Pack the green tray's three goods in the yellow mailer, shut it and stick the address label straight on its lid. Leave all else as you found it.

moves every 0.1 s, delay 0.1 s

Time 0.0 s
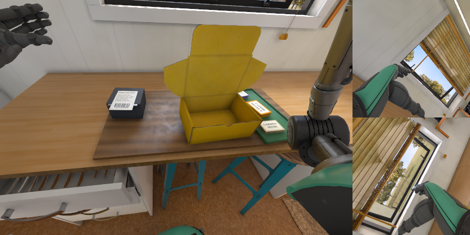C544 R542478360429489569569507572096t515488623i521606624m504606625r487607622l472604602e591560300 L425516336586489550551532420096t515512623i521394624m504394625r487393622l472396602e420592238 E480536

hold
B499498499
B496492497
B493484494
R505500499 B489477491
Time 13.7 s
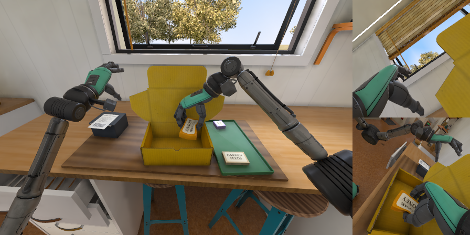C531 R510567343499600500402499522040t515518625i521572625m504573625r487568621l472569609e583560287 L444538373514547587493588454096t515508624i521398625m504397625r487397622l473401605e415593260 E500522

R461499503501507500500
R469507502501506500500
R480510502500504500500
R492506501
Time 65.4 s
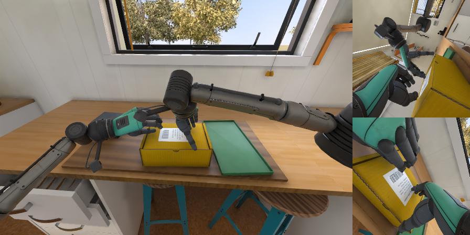C531 R512572336535594497486508599096t515492624i522605625m504603625r487603621l472601604e581535291 L480568343561553559428569512018t515471625i521438625m504438625r488437622l473435610e397584251 E500522

Ri500495501 L478503499t500498500
Ri500495502 L486506499
Ri500494502 L496509500
L501507501
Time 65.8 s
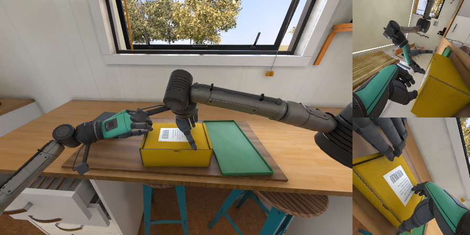C531 R512572336535594497486508599096t515492624i521604625m504603625r487603621l472601604e581535291 L473570342561553559428569512016t515468625i521438625m504438625r488437622l473435610e395585247 E500522

Ri501494502
Ri501493502 L501502501500500500500t501503500
Lt502504500
R499502499 Lt502505501
R490503498i500493502 L501503500
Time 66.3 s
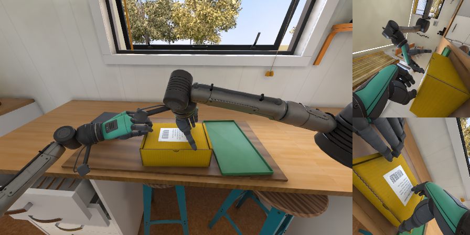C531 R512572336535594497486508599096t515492624i521604625m504603625r487603621l472601604e581535291 L473571342561553559429569512013t514466623i521438625m504438625r488437622l473435610e395585246 E500522

R479503498 L501504500t502506501
R472502499 Lt503506501
R471502499i503497501 Lt504506502
R471503500i504499500e474496505 Lt504507502
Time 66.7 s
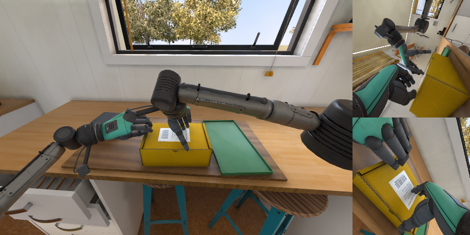C531 R504572335535594497487508599094t515492624i519598626m504603625r487603621l472601604e573535293 L473571342561553559428569512013t513466623i521438625m504438625r488437622l473435610e395586246 E500522

R473503499i504500500e476491503 Lt505508502
R480503490i505501500e484488501 Lt505509502
R489504482i505501500e494486499 Lt506509502
R499504479e503488498 L501504501
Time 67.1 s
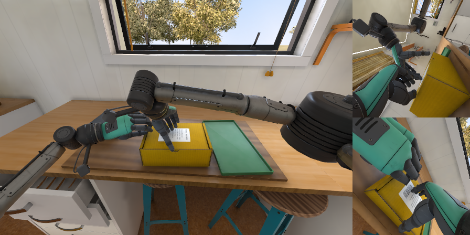C531 R494572333535594497487508599095t515492624i520601626m504603625r487603621l472601604e564531294 L473571342561553559428569512013t513466623i521438625m504438625r488437622l473435610e395586246 E500522

R508503480e512491497 Lt506510503
R518503487
R526503495i501494502 Lt506511503
R529503499i500493502
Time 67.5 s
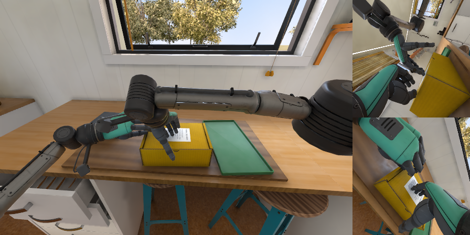C531 R496572326535594498486508599096t515492624i524605624m504603625r487603621l472601604e569527293 L473571342561553559429569512013t514466624i521438625m504438625r488437622l473435610e395586247 E500522

R530504500i499493502 Lt507512502
R530504500 Lt507512502
R528504500i498494502
R519504501 Lt507513502
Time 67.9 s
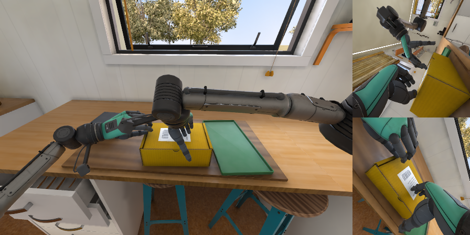C531 R508572326534594498485508599096t515492624i523603625m504603625r487603621l472601604e580528290 L473571342561553559429569512014t514467624i521438625m504438625r488437622l473435610e395586247 E500522

Ri498494502
Lt508513502
Lt508513502
R503501500 L501504501t508516501i500497500m500497500r500497500l500497500
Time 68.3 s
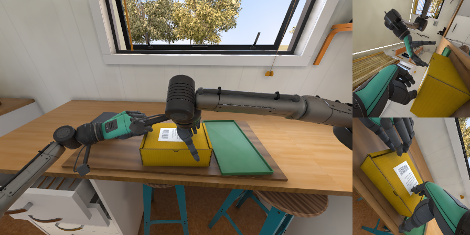C531 R512573326534594498485508599095t515492624i521601626m504603625r487603621l472601604e584529289 L473571342561553559429569512014t514467624i521438625m504438625r488437622l473435610e395586247 E500522

R506492501 L500497501t508523501i500492500m500491500r500491500l500492500e496495501
R510483502 L497489500t508531499i500487500m500486500r500487500l500489500
R521478500499500499500i500503499e517489490 L491482500t507534498i500486500m500486500r500486500l500487500
R532478497i500506498e528491484 L485478500t504529497l500490499
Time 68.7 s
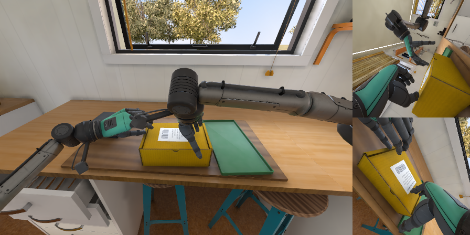C531 R515569326535594496486509599092t515492624i521596627m504603625r487603621l472601604e585527288 L472568342561553559429569512033t519478624i521430625m503430625r487429622l473428610e394583247 E500522

R538479495e533494480 L480473500t496500500
R540481495 L478473500t493486501
R540481495 L477475500t494484502
R537483496 L478477500t497490500
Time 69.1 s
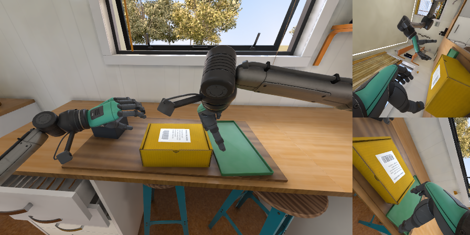C531 R530561325535594496486509599093t515492624i521597627m504603625r487603621l472601604e598525280 L464558343561553559429569512060t519496624i521421625m503421625r487420622l473418609e391579248 E500522

R523489497 L485484500
R508496499 Lt499498500
hold
hold
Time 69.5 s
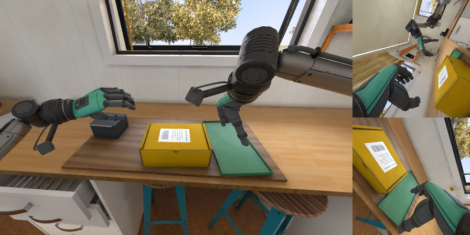C531 R541556324535593496486509599093t515492624i521597627m504603625r487603621l472601604e606525274 L458551342561553559429569512050t515486624i521421625m503421625r487420622l473418609e389576248 E500522

hold
hold
hold
hold
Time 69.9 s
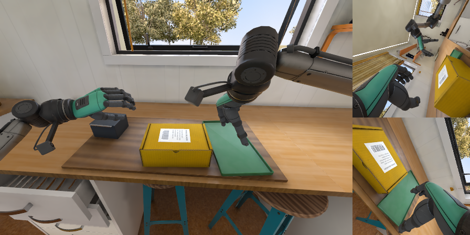C531 R540556324536593496486510599093t515492624i521597627m504603625r487603621l472601604e606525274 L458551342561553559429569512050t515486624i521421625m503421625r487420622l473418609e389576248 E500522

hold
hold
hold
hold
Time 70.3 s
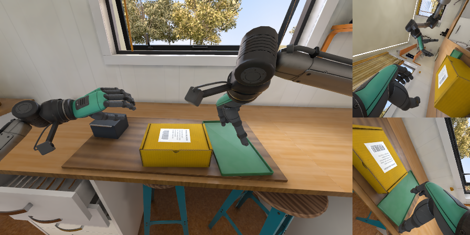C531 R540556324536593496486510599093t515492624i521597627m504603625r487603621l472601604e606525274 L458552342561553559429569512050t515486624i521421625m503421625r487420622l473418609e389576248 E500522

hold
hold
hold
hold
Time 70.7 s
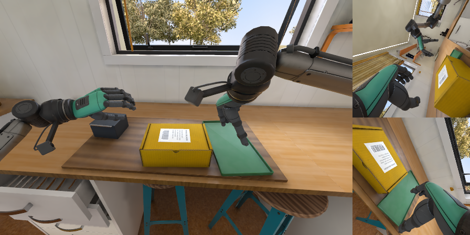C531 R540556324536593496486510599093t515492624i521597627m504603625r487603621l472601604e606525274 L458552342561553559429569512050t515486624i521421625m503421625r487420622l473418609e389576248 E500522

done
